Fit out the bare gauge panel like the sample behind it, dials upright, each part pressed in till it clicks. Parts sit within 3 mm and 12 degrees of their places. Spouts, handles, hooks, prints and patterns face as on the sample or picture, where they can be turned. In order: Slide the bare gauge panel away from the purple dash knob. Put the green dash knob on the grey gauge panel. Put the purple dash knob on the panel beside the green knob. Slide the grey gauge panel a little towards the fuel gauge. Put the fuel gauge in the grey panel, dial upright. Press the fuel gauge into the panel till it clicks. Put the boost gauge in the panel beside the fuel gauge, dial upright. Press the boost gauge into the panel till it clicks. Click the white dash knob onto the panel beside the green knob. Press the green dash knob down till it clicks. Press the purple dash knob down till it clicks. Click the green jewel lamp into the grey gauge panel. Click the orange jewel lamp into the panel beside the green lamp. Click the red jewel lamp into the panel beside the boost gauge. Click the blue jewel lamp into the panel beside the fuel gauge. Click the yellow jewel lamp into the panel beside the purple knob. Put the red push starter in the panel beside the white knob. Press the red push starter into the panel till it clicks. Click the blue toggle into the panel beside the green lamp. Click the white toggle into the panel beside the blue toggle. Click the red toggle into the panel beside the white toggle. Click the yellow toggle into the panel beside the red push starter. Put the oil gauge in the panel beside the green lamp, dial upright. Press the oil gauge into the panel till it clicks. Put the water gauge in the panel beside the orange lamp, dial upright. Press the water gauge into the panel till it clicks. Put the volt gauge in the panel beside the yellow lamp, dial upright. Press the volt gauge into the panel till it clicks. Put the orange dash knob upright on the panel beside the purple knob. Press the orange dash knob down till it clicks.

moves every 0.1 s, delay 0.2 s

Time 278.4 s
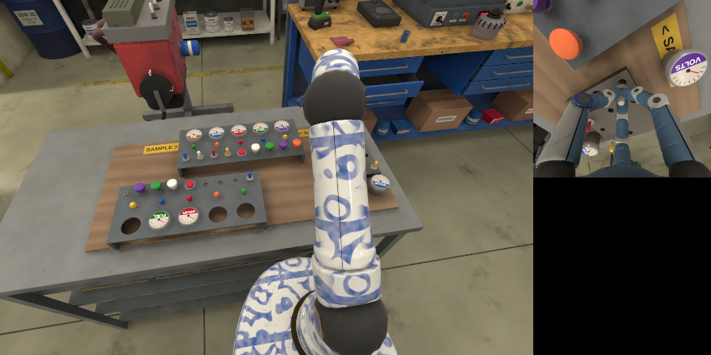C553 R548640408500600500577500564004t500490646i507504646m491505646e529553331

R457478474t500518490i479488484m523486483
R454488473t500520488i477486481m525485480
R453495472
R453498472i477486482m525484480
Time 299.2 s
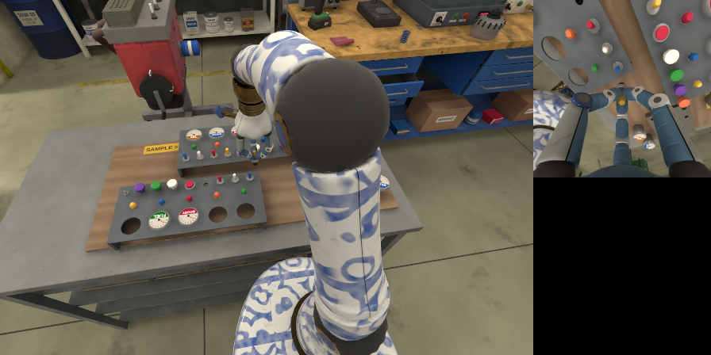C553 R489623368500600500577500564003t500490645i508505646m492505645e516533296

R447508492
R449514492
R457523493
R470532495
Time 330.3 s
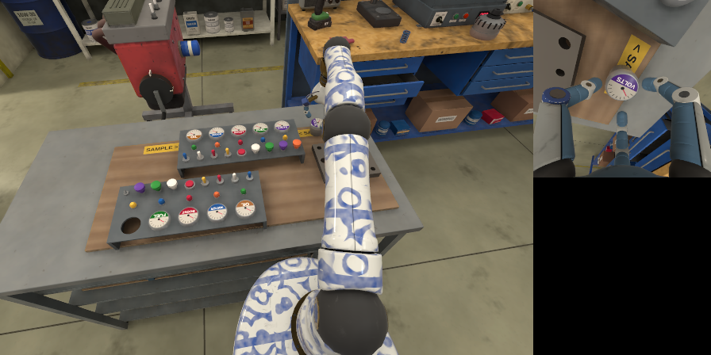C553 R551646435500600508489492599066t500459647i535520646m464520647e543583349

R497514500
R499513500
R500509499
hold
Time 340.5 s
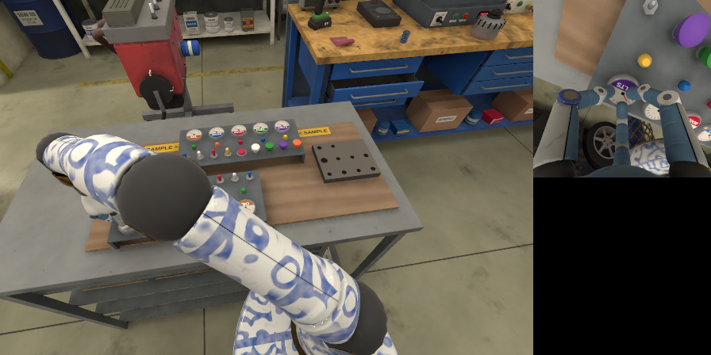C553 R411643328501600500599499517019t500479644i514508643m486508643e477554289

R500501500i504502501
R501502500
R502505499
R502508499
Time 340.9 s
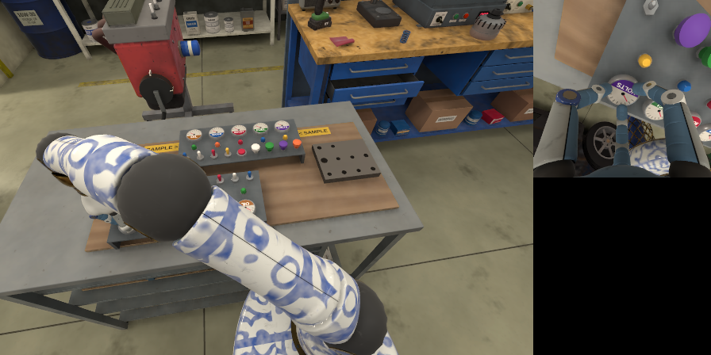C553 R411644328501600500599499517035t500475646i522513646m478512646e477555289

R502511499500500500500
R501512499i500502501m499502501
Ri500503502
Rt500504499i496500500m504500500
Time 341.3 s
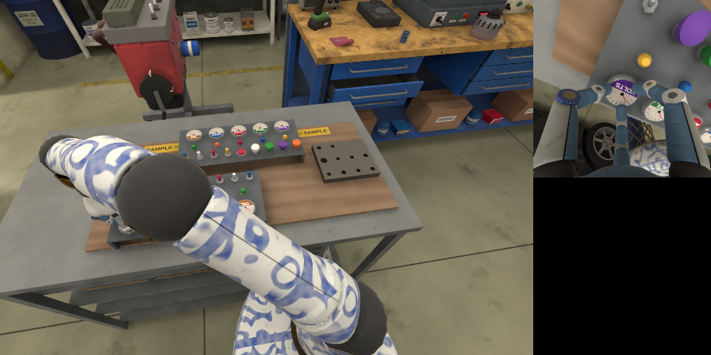C553 R411645329500600501599500517035t500474646i523511645m478511645e477554289

Rt500505498i494499499m506498499
hold
R501503500500499500500
R501489500501496500500m505498499
R507472505503490499500
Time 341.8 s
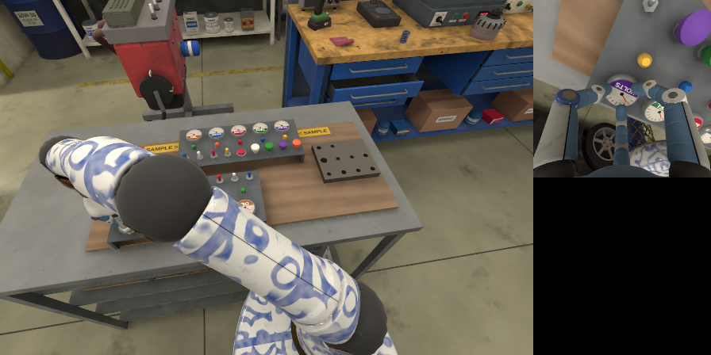C553 R411645328500600500599500517032t500475646i520510644m479511645e477554289

R517460512506483498500t500497502i505503503m495503503
R525464520509479498500
R519481515506485499500t500496502m495503502
R507495505
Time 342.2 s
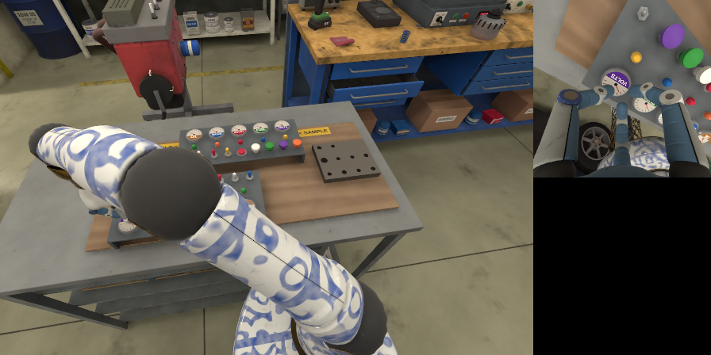C553 R418631334501600509592496539032t500476646i521512646m480511646e484547287

hold
hold
hold
R510495508502494500500
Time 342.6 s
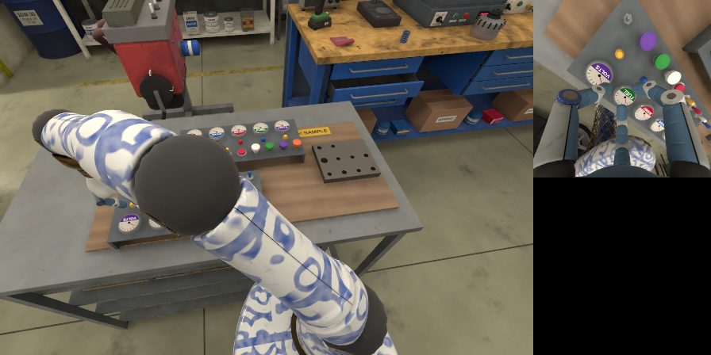C553 R420630335501599511590495543035t500474647i522513647m478512647e486545287

R522490517505488500500
R534490526507482501500
R539494532509478501500
R542498534510476501500
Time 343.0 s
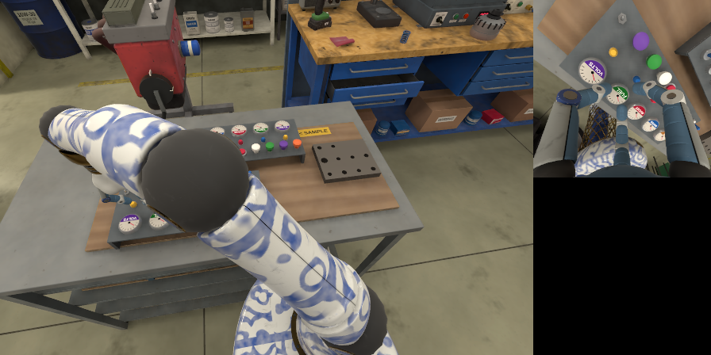C553 R428627342498599517582492557036t500474647i522513647m478513647e493540287

R543499534510476502500
R544499535510476504500
R544500535509476505500
R544500535509475505500
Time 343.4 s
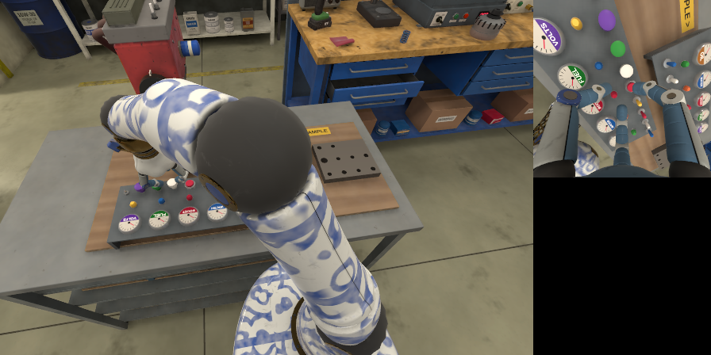C553 R443626355488595527561485578036t500474647i522513647m478513647e508533288

R543500535508476506500
R542500535507476507500
R543500535507475507500
R543500536507475508500
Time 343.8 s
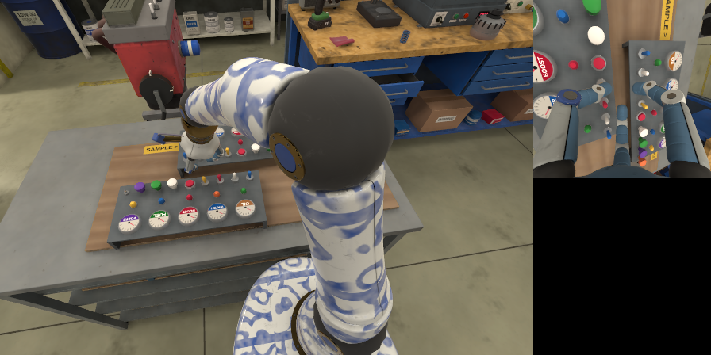C553 R461626371469590531532479592036t500474647i522513647m478513647e521530293

R543499537506475509500
R544499538505475509500
R544499538505475510500
R544500538504476511500
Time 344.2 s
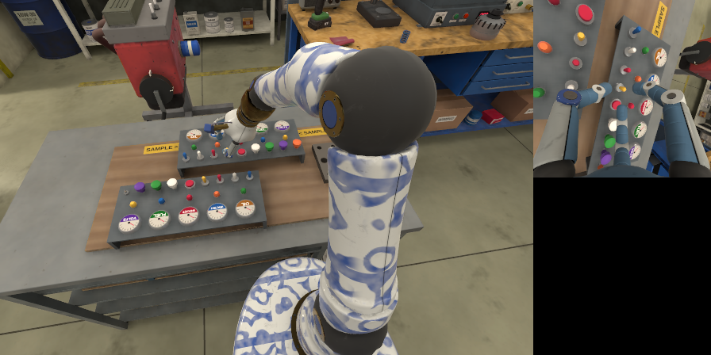C553 R481626388447582521496472596036t500474647i522513647m478513647e533534307

R544501537503476510500
R544502538502475510500
R543502538501476510500
R538505533500479509500
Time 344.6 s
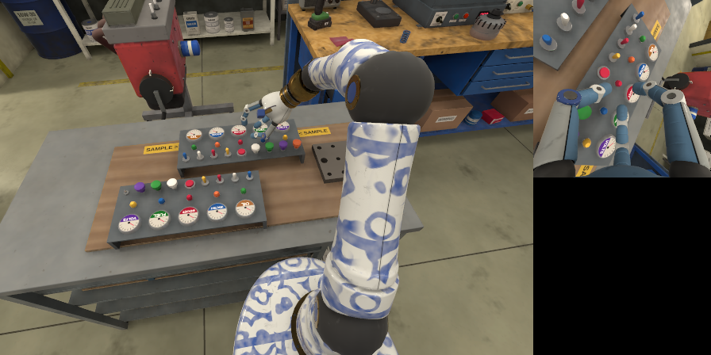C553 R497626402432573505470466589036t500474647i522513647m478513647e546550328

R531507525500483507500
R519506514499490504500
R506504505
hold
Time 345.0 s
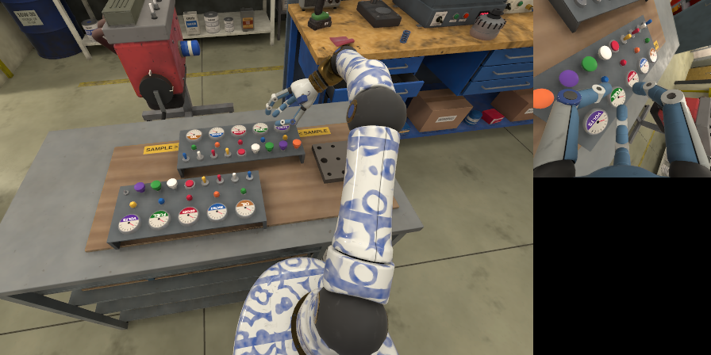C553 R512627414425565484450462578036t500474647i522513647m478513647e552576345

R499501500
hold
hold
hold
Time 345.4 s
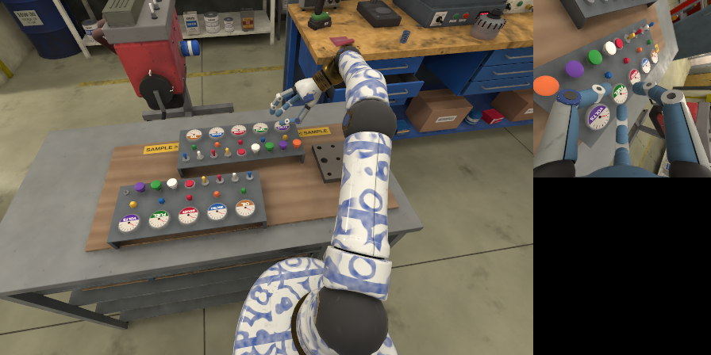C553 R512628415425564482449462577036t500474647i522513647m478513647e552577346

hold
Rt500495500i507504500m496503500
Ri511506503
Ri511506502m497502500
Rt500499500i511506502
Ri511507501
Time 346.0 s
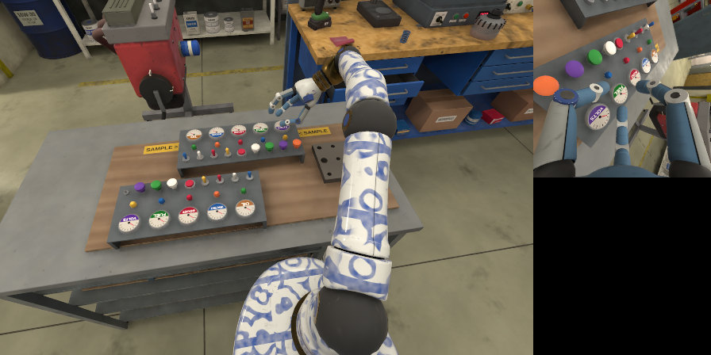C553 R512628415425564482449462577049t500470647i532518649m474515647e552577346

Ri511507501
Ri511507500
Ri511506500
Ri511506499
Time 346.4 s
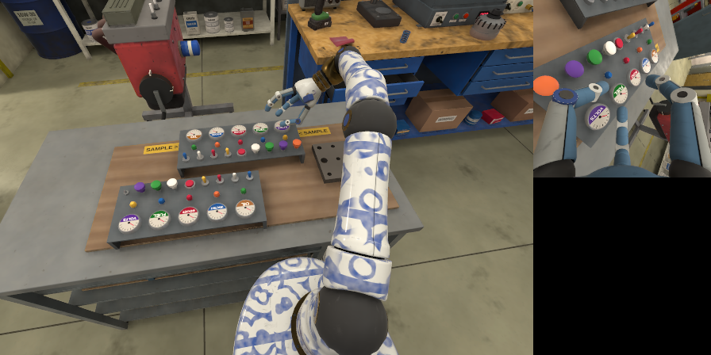C553 R512628415425564482449462577059t500470647i545526650m474515647e552577346

Ri511506499
Ri510506498
Ri508505499
Ri506504499
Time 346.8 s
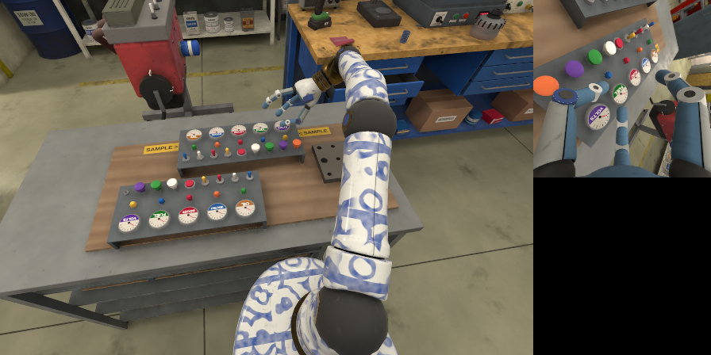C553 R512628415425564482449462577068t500470647i557533649m474515647e552577346

Ri505503500 B500496500
Ri504502499 B500489500
Ri504502499 B499481500
Ri504502499 B499473500
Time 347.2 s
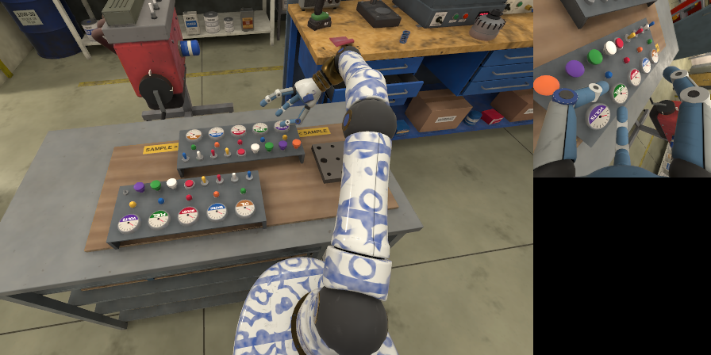C553 R512628415425564482449462577073t500470647i563537648m474515647e552577346

B499466500
Ri503502500 B498460500
Ri503502500 B498454500
Ri503502500 B498449500
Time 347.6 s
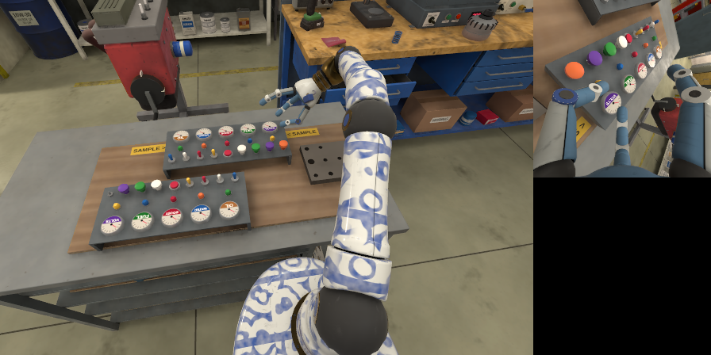C553 R512628415426564482449462577076t500470647i568539647m474515647e550577345

Ri503502499 B498447500
Ri502501499 B498443500
B498442500
B498441500
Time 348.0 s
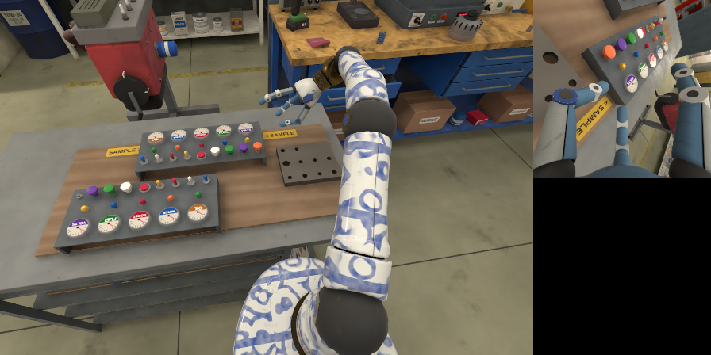C553 R512628415425564482449462577079t500470647i571541647m474515647e552577346

B497443500
B497444500
B498448501
B499450500
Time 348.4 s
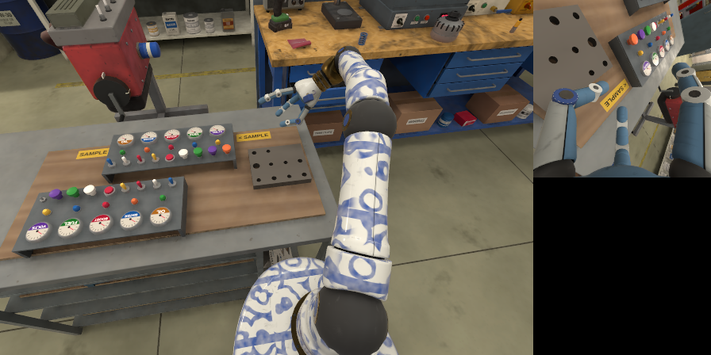C553 R512628415425564482449462577079t500470647i571541646m474515647e549577345

B498455500
B498462500
B499468500
B499475500
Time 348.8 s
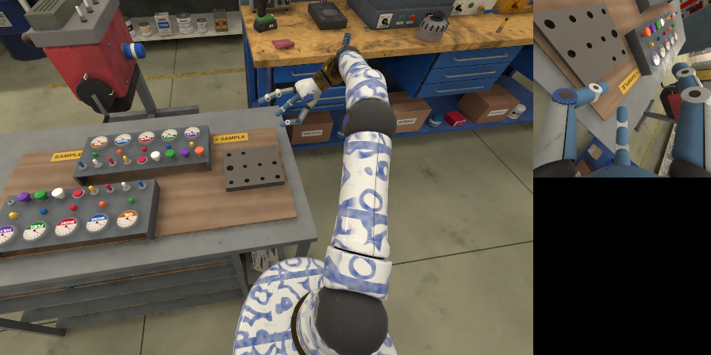C553 R512628415425564482449462577079t500470647i571541646m474515647e552577346

B499484500
B500491500
B500497502
B500497506
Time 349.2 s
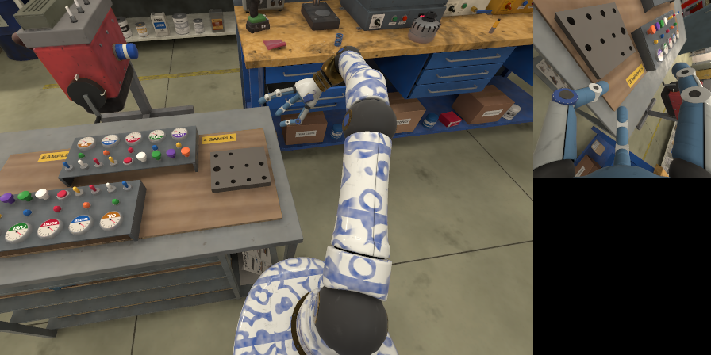C553 R512628415425564482449462577079t500470647i571541646m474515647e552577346

B500494512
B500490519
B500487526
B501483533
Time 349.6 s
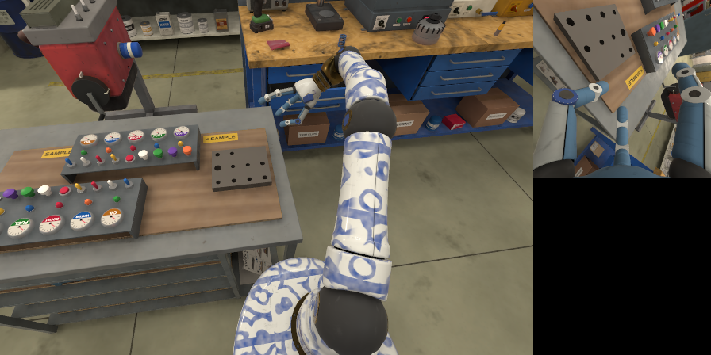C553 R512628415425564482449462577079t500470647i571541646m474515647e552577346

B501480539
B501477545
B501475551
B501472556
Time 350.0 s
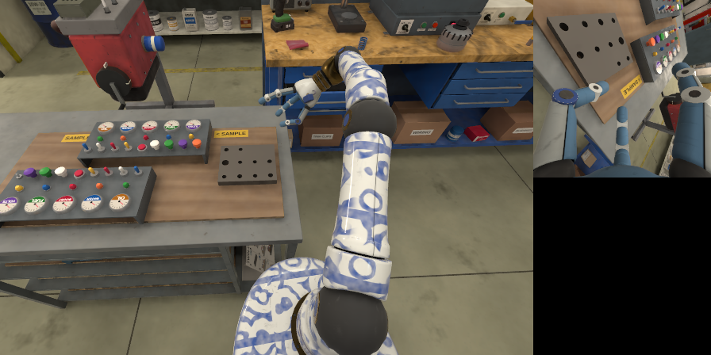C553 R512628415425564482449462577079t500470647i571541646m474515647e553577345

B502469561
B502467566
B502465569
B502464572
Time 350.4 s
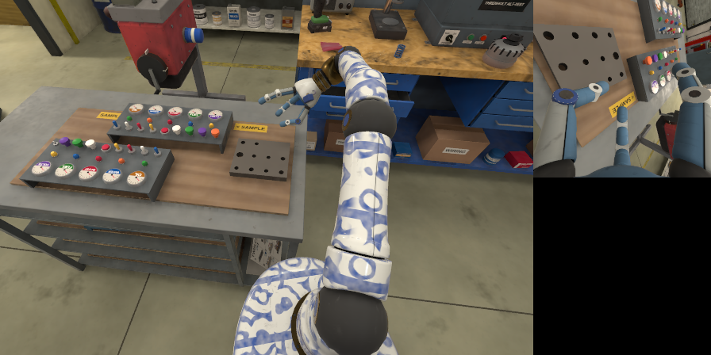C553 R512628415425564482449462577079t500470647i571541646m474515647e552577346

B503461576
B503460580
B503459582
B503458584
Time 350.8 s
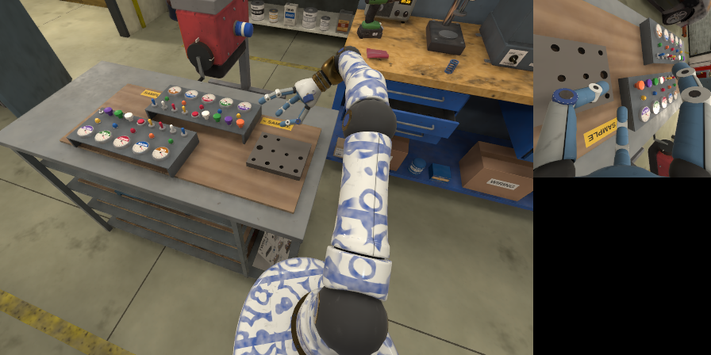C553 R512628415425564482449462577079t500470647i571541646m474515647e552577346

B504457584
B504457585
B503457586
B503458584
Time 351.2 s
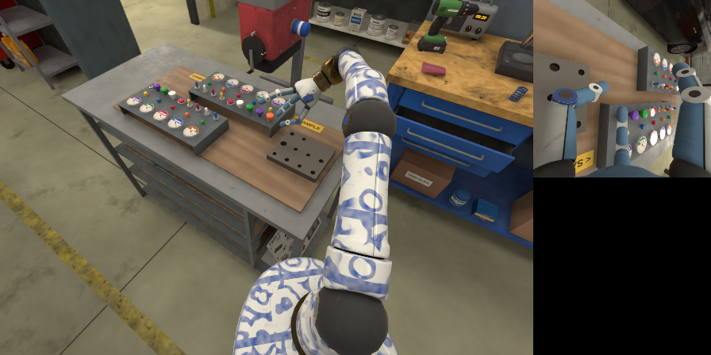C553 R512628415425564482449462577079t500470647i571541646m474515647e553577345

B503458583
B503458583
B503459581
B503462576
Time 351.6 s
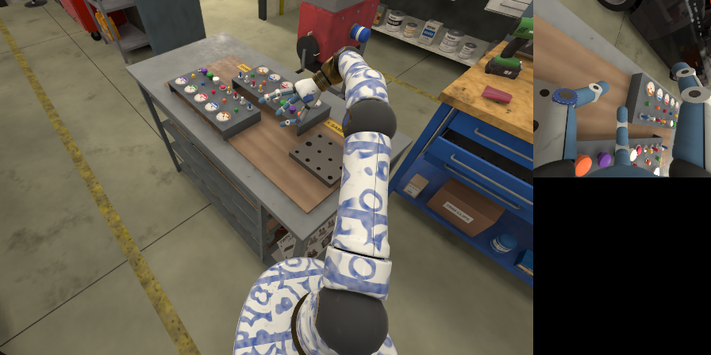C553 R512628415425564482449462577079t500470647i571541646m474515647e552577346

B503463574
B502464572
B502466566
B502468563
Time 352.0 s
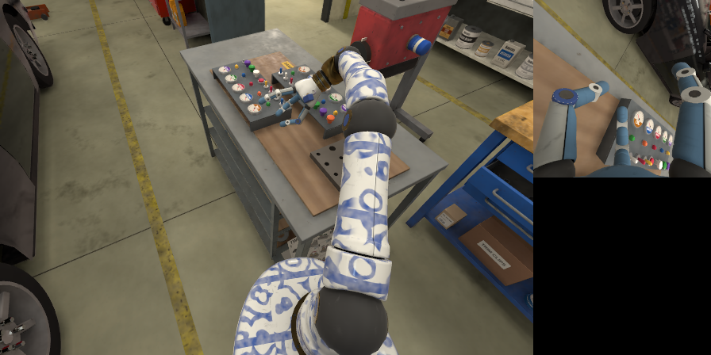C553 R512628415425564482449462577079t500470647i571541646m474515647e552577346

B502471558
B501474552
B501476548
B501479542
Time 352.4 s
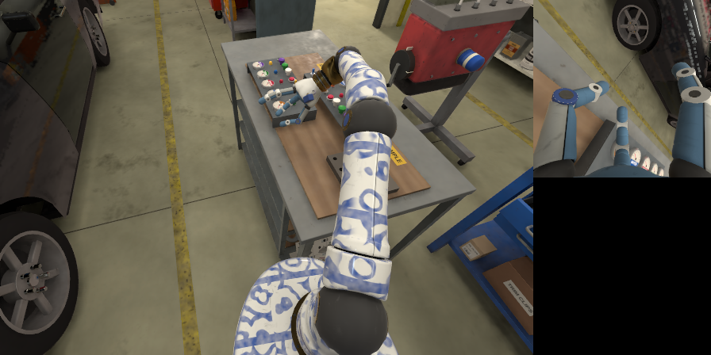C553 R512628415425564482449462577079t500470647i571541646m474515647e552577346

B501482535
B500485529
B500489522
B500492516
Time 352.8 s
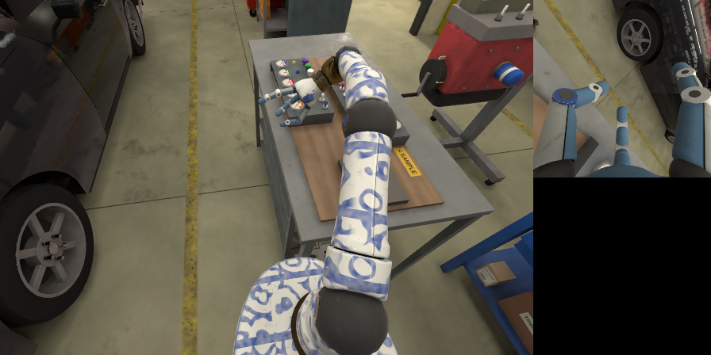C553 R512628415425564482449462577079t500470647i571541646m474515647e552577345

B500496509
B500497503
B500495500
B500488500
